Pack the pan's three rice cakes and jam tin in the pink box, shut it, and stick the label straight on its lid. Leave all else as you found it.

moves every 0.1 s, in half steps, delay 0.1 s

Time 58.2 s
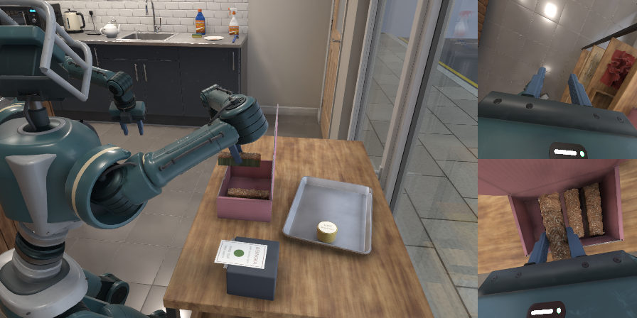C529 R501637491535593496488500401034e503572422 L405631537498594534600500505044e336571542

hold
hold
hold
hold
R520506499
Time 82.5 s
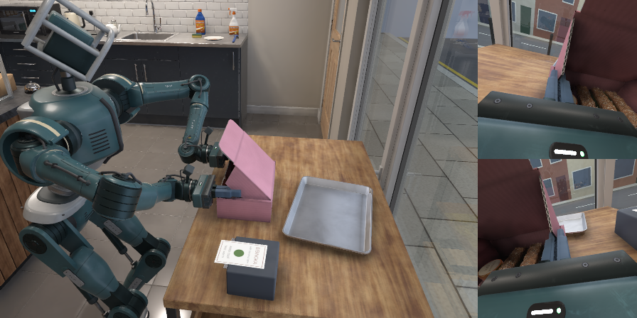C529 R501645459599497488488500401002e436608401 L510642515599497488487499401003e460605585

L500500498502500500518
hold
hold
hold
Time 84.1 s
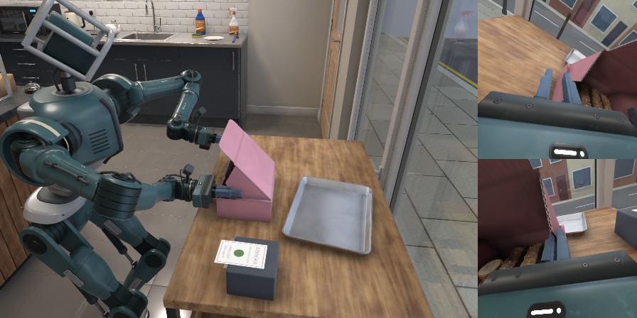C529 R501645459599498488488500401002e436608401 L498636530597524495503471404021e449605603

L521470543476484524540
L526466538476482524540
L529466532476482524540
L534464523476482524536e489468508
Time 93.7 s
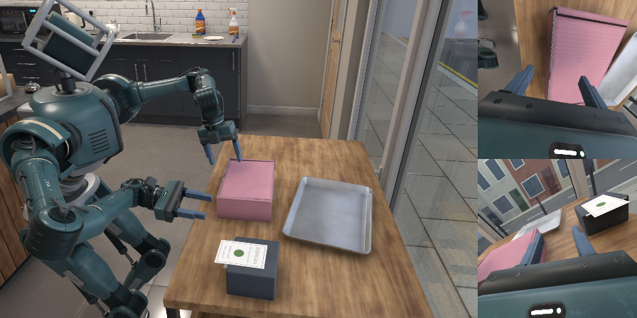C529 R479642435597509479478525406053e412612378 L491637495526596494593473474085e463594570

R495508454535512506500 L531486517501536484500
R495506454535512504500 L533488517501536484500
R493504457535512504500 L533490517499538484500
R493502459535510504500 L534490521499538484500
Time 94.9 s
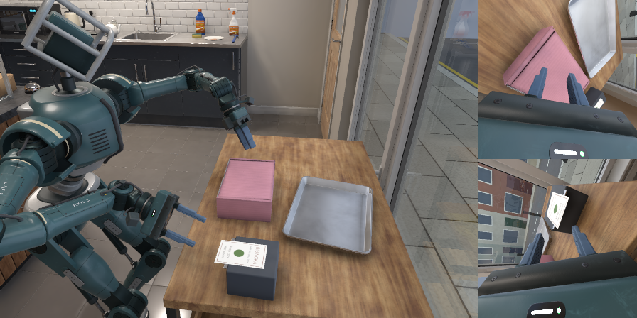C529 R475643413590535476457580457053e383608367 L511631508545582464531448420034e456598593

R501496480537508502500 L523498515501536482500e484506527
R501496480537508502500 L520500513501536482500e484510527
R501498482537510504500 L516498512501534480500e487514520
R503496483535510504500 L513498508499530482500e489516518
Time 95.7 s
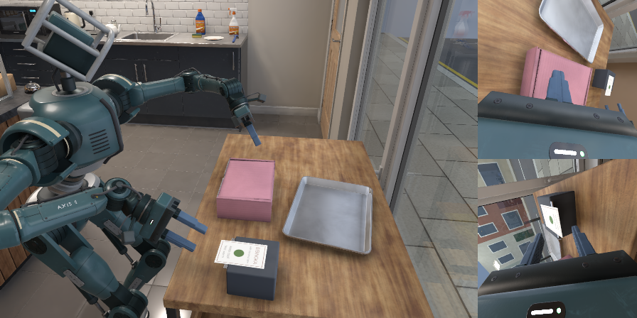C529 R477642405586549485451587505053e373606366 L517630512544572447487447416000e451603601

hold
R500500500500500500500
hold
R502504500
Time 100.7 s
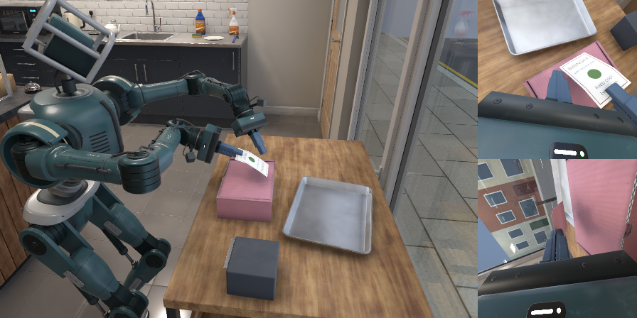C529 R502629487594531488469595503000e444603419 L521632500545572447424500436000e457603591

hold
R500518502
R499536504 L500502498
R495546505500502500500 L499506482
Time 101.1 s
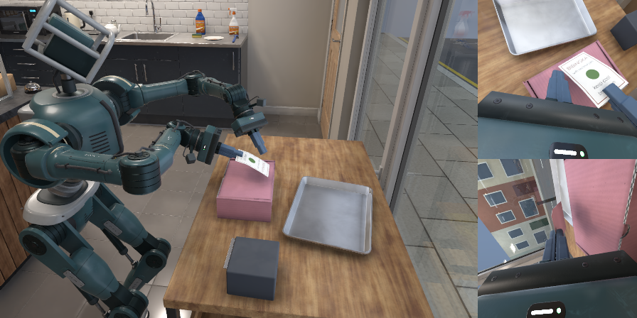C529 R502632488594531489469595504000e444604419 L521632500545572447424500436000e457603591

R490544504 L498510464
R486542502 L495516442
R484542501 L495522432
R488538502 L494532440
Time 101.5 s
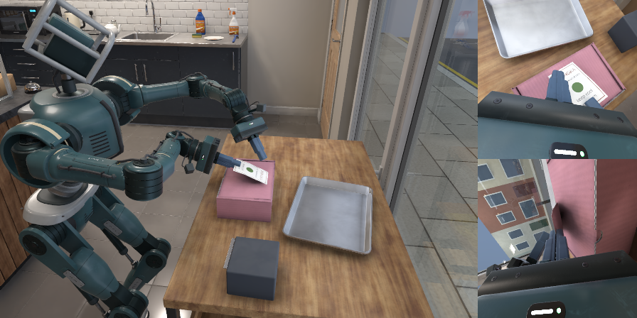C529 R500641488594531488469595504000e445609421 L521634491545572447424500436000e459603586

R492534501 L498540460
R496520501 L497542482
R498508500 L499536494
L500528500
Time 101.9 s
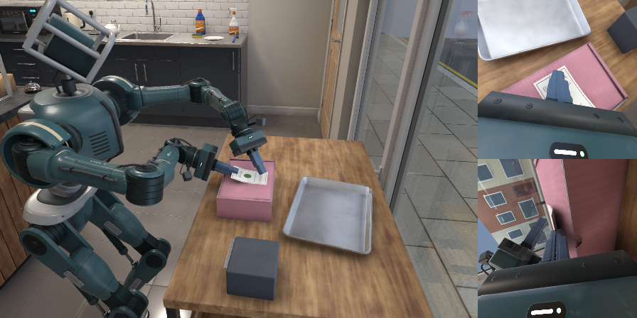C529 R498646488594531488469595504000e445613422 L520642484545572447424500435000e462606579

L500522500
L500514500
hold
hold
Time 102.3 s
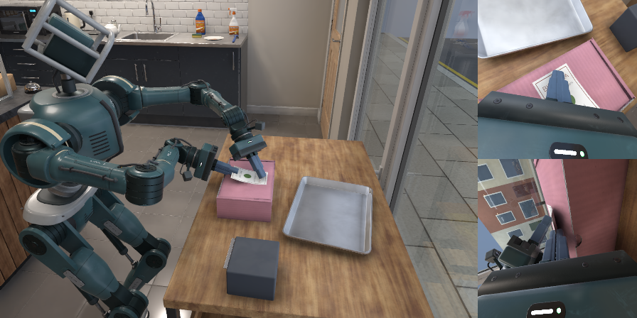C529 R498646488594531488469595504000e445613422 L520645484545572447424500435000e462609580

R500500500500500500512
hold
hold
hold
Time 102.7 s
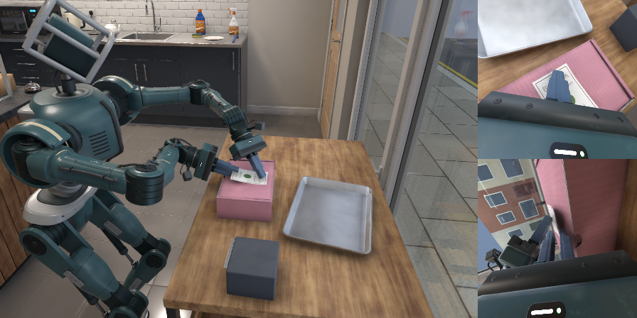C529 R498646488594531488469595504012e445613422 L520645484545572447424500435000e462609580

R490500502e501494504
R470492503e502488502 L500508500
R453484499 Le500498500
R444476493
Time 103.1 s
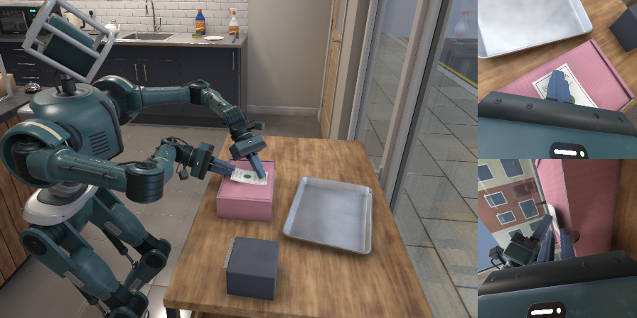C529 R494645489594531488469595504012e445612422 L520645484545571447424500435000e462609580

R449464470 L498502500
R458460440 L496492501
R480460414500500500540 L476486504
R500470401500500500540 L444488507
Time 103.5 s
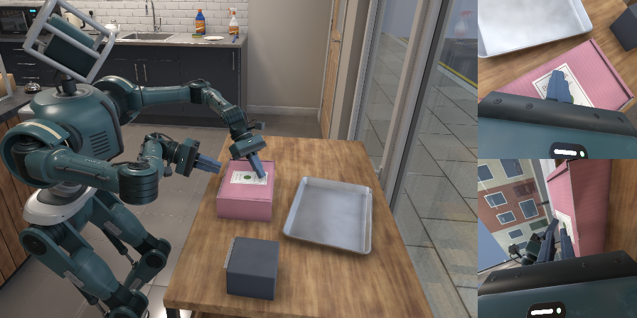C529 R484637480594531488469595504013e443608416 L520644484545572447424500435000e462608580

R517484394500500500540 L439502510
R528490394500500498534e427484396 L462518506
R534494395e422484407 L486520500e497506507
R534494395
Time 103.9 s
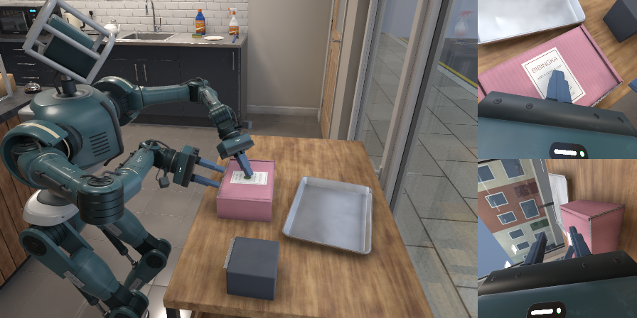C529 R488634459594531488469595504049e430605394 L510645485545572447424500435000e460608585

R534492395 L498506498
R531496400
R527494417 L498500500
R518496438 L496490501
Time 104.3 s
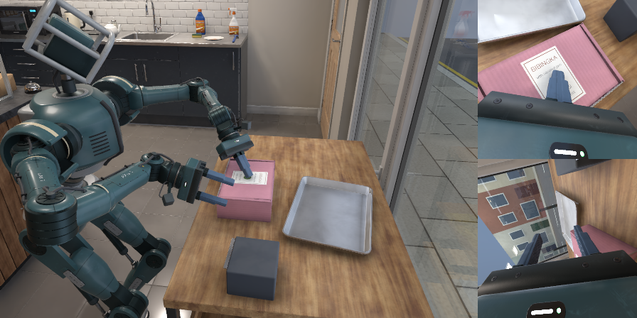C529 R494633438594531488470595504060e413604379 L510645485545572447424500435000e460607585

R512498462 L478486503
L448490506
L442504507
L464516504
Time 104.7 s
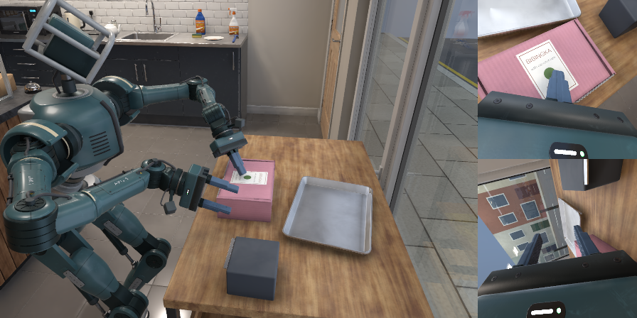C529 R496633431594531488470595504060e406604374 L503643486545572447424500436000e459606587

R500502500 L488520502
hold
hold
hold
R500500500 L498486502
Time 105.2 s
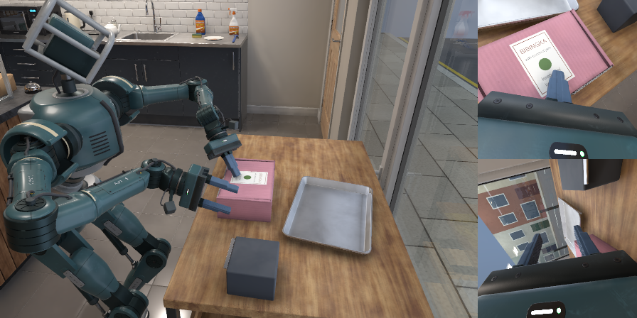C529 R496633431594531488470595504060e406604374 L500645487545572447424500435000e458608589

L497466509500500502540
L503450534500494500540
L508456564500488500540
L514474587500482500540
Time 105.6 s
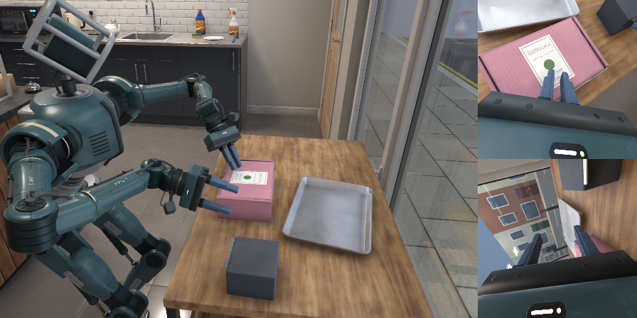C529 R496633431594531488470595504060e406604374 L500639491546572448425500433018e457605591

L516490599500480500538
L517498605500480500500e450496569
L517500607500478500500
L517500607500478500500
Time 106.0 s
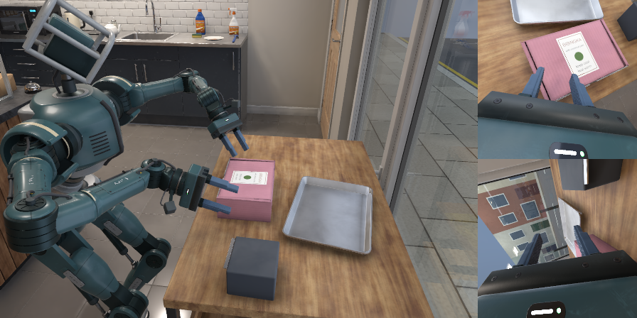C529 R496633431594531488470595504060e406604374 L503636512553572455436500424054e449604604

L515500605500478500500
L514498597502480500500
L512500589502482500500
L511500569500486502500
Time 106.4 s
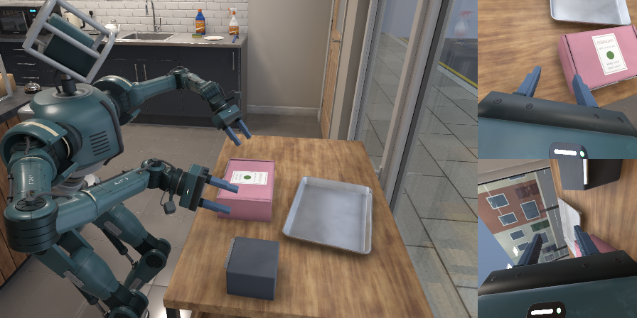C529 R496633432594531488470595504060e406604374 L506636533560572464448500415060e437604616

L508500547500490502500
L506500523
hold
L500500500
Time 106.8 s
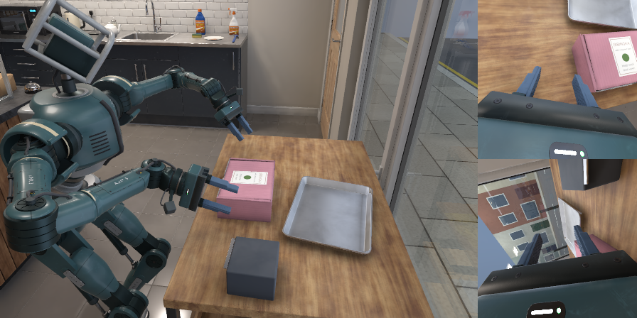C529 R496633431594531488470595504060e406604374 L508636542561572467453500412060e432605620

hold
hold
hold
hold
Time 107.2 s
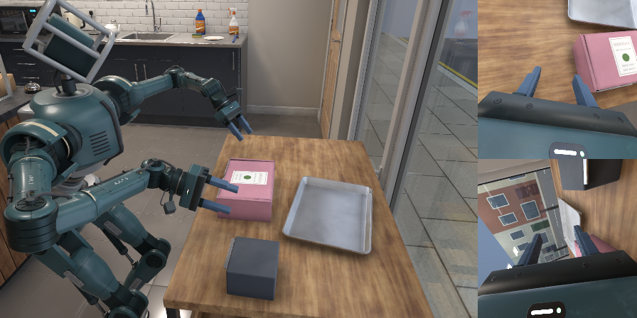C529 R496633431594531488470595504060e406604374 L507636542561572468453500412060e432605620

hold
hold
hold
hold
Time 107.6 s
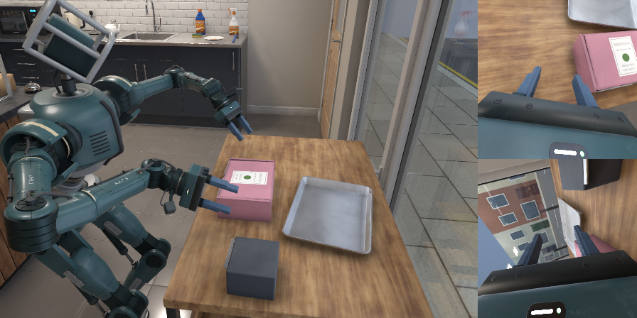C529 R496633431594531488470595504060e406604374 L507636542561572468453500412060e432605620

done
